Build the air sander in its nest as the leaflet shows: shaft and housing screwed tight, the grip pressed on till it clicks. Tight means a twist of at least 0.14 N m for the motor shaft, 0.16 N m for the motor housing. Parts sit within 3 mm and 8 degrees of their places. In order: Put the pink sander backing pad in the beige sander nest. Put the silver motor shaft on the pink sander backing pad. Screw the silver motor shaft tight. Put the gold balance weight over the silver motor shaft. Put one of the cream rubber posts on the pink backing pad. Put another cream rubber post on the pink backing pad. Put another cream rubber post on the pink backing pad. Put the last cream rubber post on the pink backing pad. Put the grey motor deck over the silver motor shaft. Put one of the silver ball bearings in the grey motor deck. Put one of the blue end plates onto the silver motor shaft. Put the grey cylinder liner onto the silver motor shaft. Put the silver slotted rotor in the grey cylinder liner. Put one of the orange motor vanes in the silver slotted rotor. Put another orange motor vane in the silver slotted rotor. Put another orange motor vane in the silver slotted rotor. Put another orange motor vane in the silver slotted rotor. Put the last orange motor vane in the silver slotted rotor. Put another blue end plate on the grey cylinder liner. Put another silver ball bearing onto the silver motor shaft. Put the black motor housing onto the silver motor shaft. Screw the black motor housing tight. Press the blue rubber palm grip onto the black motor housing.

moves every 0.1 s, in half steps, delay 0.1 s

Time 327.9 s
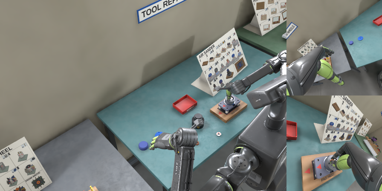C544 R599824568500600506506494600000t514539624i516554626m507545564r490541558l478541552e668754560 L501755429500600500572500431096t515512623i521394624m504394625r487393622l472396602e508756354

hold
Ri499506500
Rt501498500i499505500
Rt501497500i499505500
Ri499504500
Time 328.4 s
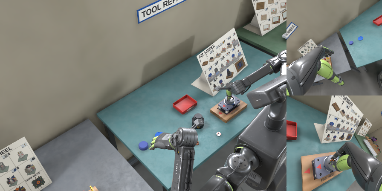C544 R599824568500600506506494600000t514537623i516555626m507545564r490541558l478541552e668754560 L501755429500600500572500431096t515512623i521394624m504394625r487393622l472396602e508756354

hold
Rt502497501
hold
R501490498
R501476498
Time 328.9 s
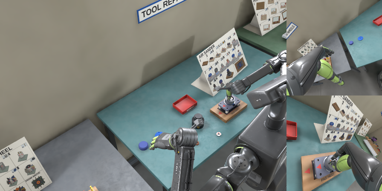C544 R599824568500600506506494600000t514536623i516554626m507545564r490541558l478541552e668754560 L501755429500600500572500431096t515512623i521394624m504394625r487393622l472396602e508756354

R503464503500502500500
R511460510500506500500t500501500i500504499m500499504r500500502l500500502
R527466526500512500500t499502500m500500506r500498503l500499503
R544478550500520500500m500500506r500499506l500499503
R562490571497530501500t499501500m500500502
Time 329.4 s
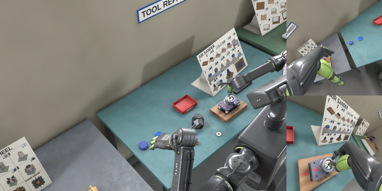C544 R601816571501600506510494599000t516535624i516556626m507544568r490540560l478541554e672753559 L501755429500600500572500431096t515512623i521394624m504394625r487393622l472396602e508756354

R574498584497540501500m499500502l501498503
R578508591497546501500m499500502r500500502l501498503
R578516591497550501500r500500502
R576524591497552501500m500500502l500500502e508502496
R577530589497554501500e492496504
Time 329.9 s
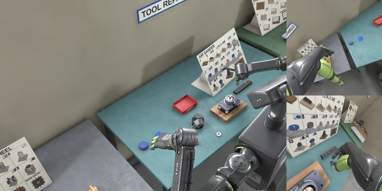C544 R622818596501600502551497586001t515536624i516558625m506544572r490540565l479538558e682756554 L501755429500600500572500431096t515512623i521394624m504394625r487393622l472396602e508756354

R572538585499550502500
R564544576499544502500m500499501
R554550562500536500500
R541554546500530500500
R525552530502522501500
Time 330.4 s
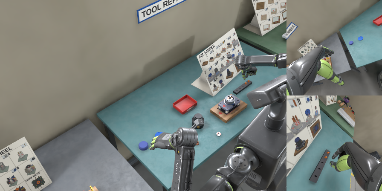C544 R639830617500600500581500558000t515536624i516558625m506543574r490540566l479539559e675757558 L501755429500600500572500431096t515512623i521394624m504394625r487393622l472396602e508756354

R514542515502514501500
R504526506502508501500
R502510501
hold
hold
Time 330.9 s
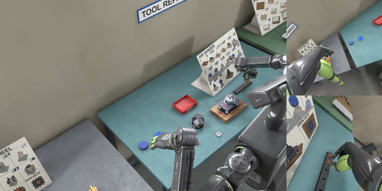C544 R642839620500600500587500550000t515536624i516558625m506543574r490540566l479539559e672759559 L501755429500600500572500431096t515512623i521394624m504394625r487393622l472396602e508756354

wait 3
R499498496
hold
hold
R501496498
hold
R501498498t500497500i499503500
R501510498
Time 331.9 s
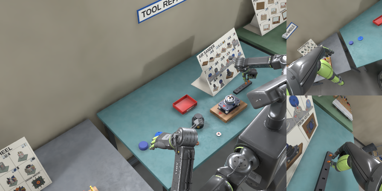C544 R642838620500600501587500550000t515536624i516558625m506543574r490540566l479539559e672759559 L501755429500600500572500431096t515512623i521394624m504394625r487393622l472396602e508756354

R503522499498500499500
R503526499
R503524499
R501512498
R501502498
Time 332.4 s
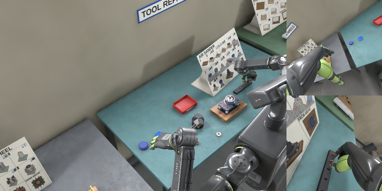C544 R642845620500600499587500550004t515533624i516561625m506543574r490540566l479539559e670761560 L501755429500600500572500431096t515512623i521394624m504394625r487393622l472396602e508756354

hold
hold
Rt500504500i500496500
hold
Rt500504500i500495500
Rt500504500i500495500
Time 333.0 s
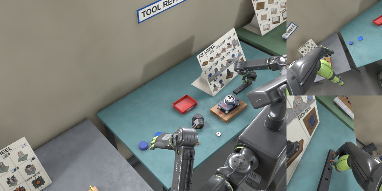C544 R642845620500600500587500550000t515537624i516557625m506543574r490540566l479539559e670761560 L501755429500600500572500431096t515512623i521394624m504394625r487393622l472396602e508756354

Ri500495500
Rt500504500i501495500
Rt500501500i500497499
Rt501505498i501494497m500500498r500501498l500501499
Rt501507497i501493497m500500497r500500497l501500497
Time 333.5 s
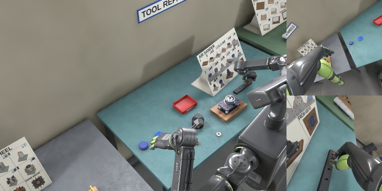C544 R642845620500600500587500550000t515538625i516553626m506543574r490540566l479539559e670761560 L501755429500600500572500431096t515512623i521394624m504394625r487393622l472396602e508756354

Rt501508498i501493498m500500497r500500497l501500497
Rt501508498m500500497r500500497l501501497
Rm500500497r500500497l500500498
R501494498i501492497m500500497r500500497l500500498
R501482498m500500497r500500497l500500498
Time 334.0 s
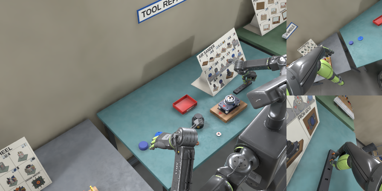C544 R642845620500600500587500550000t515539624i516553626m506543569r490540561l479540555e670761560 L501755429500600500572500431096t515512623i521394624m504394625r487393622l472396602e508756354

R501464498
R499446496500504500500m500500497r500501498l500501499
R497436490500508500500
R489434477500514500500
R477436464500520500500m500501499r500502499l500501499
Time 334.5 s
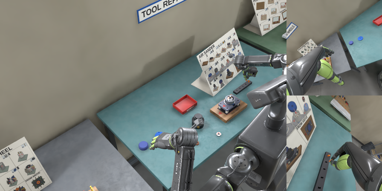C544 R641831618500600500589500545000t515539624i516553626m506543565r490541558l478540553e673758559 L501755429500600500572500431096t515512623i521394624m504394625r487393622l472396602e508756354

R464440447500526500500e488480504
R453444435499532502500e481478506
R449452429500536500500e471482509
R448462424498538499500e464484511
R446468424498538499500
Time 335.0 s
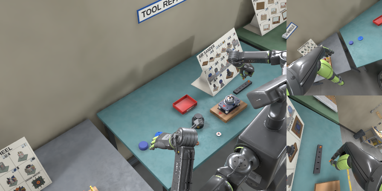C544 R629817601500600501599500517000t515539624i516553626m506544564r490542557l478541552e668753560 L501755429500600500572500431096t515512623i521394624m504394625r487393622l472396602e508756354

R446474424497538501500
R446480424497538501500e454478509
R445482421498540499500e451464506
R442486418500540500500e451474506
R439492415499538502500e456488505
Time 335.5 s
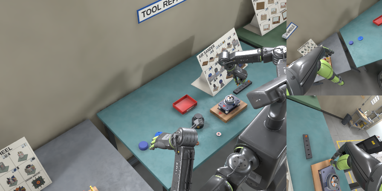C544 R614812581500600501598500481000t515539624i516553626m506544564r490542557l478541552e657747562 L501755429500600500572500431096t515512623i521394624m504394625r487393622l472396602e508756354

R442500418497532501500e456496505
R450510427497528501500e458498504
R464522447497520501500e469506504
R480530467497512501500
R491536484499506502500
